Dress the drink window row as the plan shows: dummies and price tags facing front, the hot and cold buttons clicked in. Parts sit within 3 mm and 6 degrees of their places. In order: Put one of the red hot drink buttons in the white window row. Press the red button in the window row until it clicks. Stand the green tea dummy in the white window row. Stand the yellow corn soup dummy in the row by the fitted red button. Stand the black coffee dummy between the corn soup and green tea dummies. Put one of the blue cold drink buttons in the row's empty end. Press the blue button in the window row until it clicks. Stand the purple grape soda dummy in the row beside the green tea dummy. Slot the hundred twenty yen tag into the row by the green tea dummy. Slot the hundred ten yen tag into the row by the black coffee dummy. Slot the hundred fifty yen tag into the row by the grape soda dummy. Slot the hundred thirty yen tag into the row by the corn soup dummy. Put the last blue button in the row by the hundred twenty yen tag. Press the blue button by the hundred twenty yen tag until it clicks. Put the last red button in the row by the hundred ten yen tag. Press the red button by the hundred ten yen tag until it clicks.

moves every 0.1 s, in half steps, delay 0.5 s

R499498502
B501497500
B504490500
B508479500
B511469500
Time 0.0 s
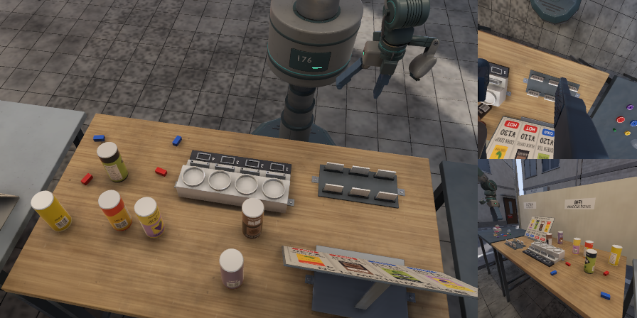C554 R590686438500600500599500485090e577565514

B515460501
B518452501
B520445500
B521441500
B522439500
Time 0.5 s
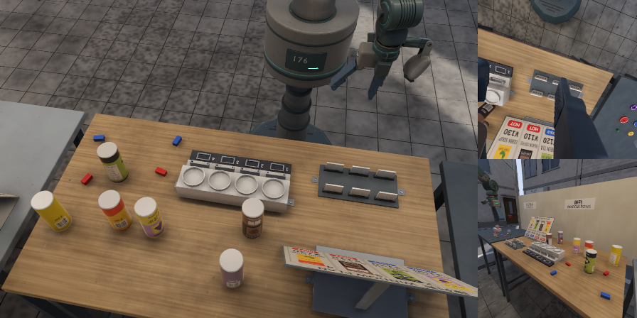C554 R584686436499600500599501485090e572565513

R500496504 B523438501
B523439501
B521442500
B519447500
B517453500
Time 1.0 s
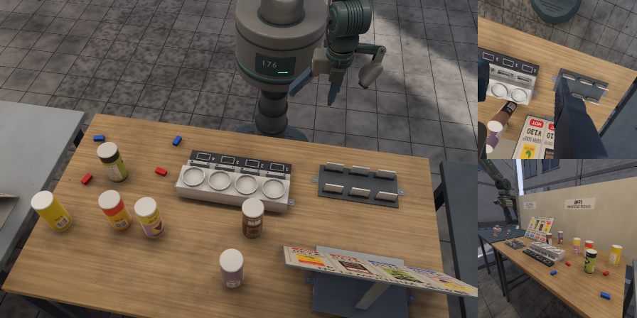C554 R554686430500600500599501485090e544565507

B515461500
B511470500
B507480501
B504490501
hold
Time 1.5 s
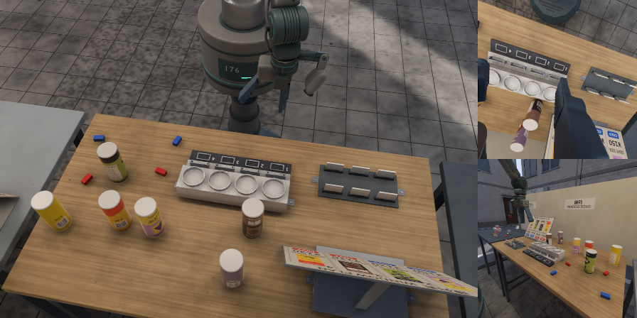C554 R521686424500600500599500485090e511565501

hold
hold
hold
hold
R481518484491502496494
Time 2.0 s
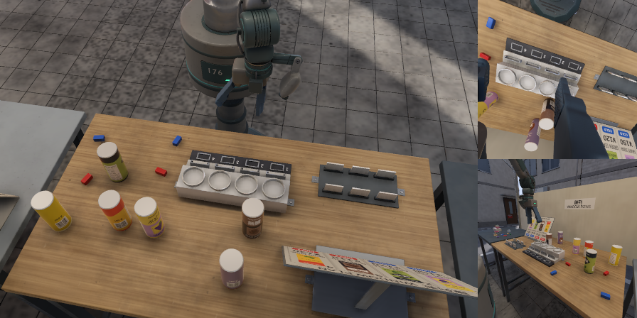C554 R509686422500600500599500485090e495565498

R464540468485504491485
R445552457478506490500
R432554452473508492478
R422552454471510495500
R415548460471512500493
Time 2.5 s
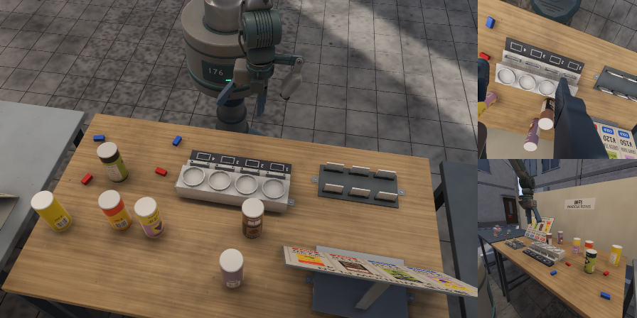C554 R509686421500600499599500485090e496565498

R410548466473512505500
R406548474474512508495
R405550482478512509500
R405550491479514512496
R404552497480514515500
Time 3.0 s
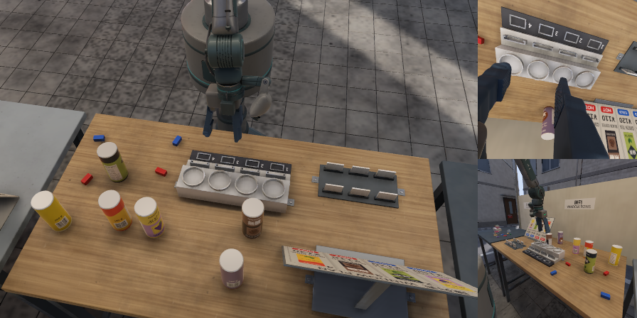C554 R492701409506597478597489479064e488569491

R404556506482512516497
R407562514483512516500
R413564521484512515500
R422566525484510515500
R431566529484508515500
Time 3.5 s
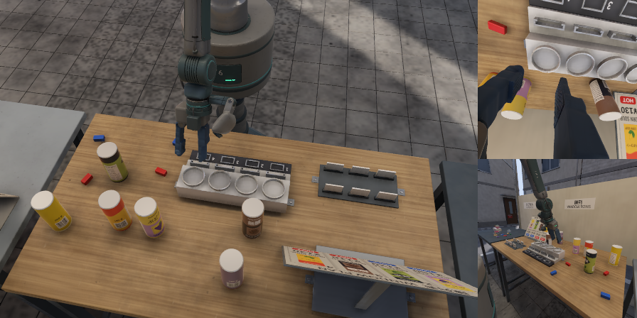C554 R468715403495591458595491470052e479575482

R449558529486506511500
R468546525490504506500
R486524516494504504500
R497506505
hold
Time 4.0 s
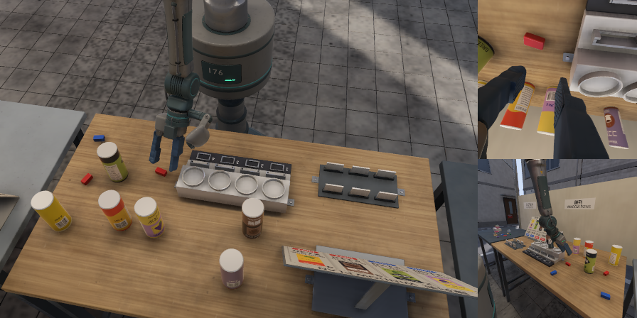C554 R445733407479582447593499462049e467587471

hold
hold
hold
R501496503
hold
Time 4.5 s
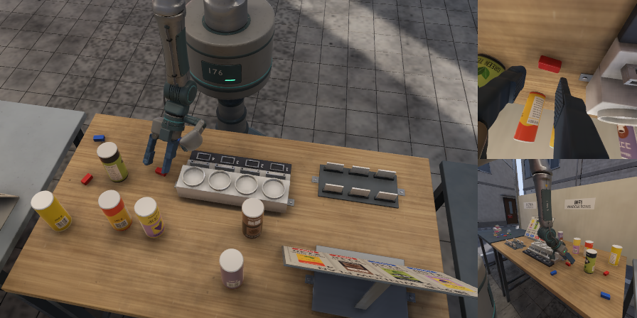C554 R439741411474578442591500459049e461597465

R501496503
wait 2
R500512496
R498524490500500500497
R497528492
R498522499500500500478
R497510501
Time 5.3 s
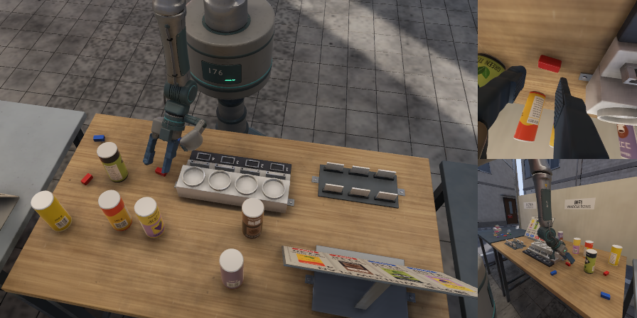C554 R439741411474578442591500459049e461597465

R498502504
hold
R498502504
R498502504500500500490
hold
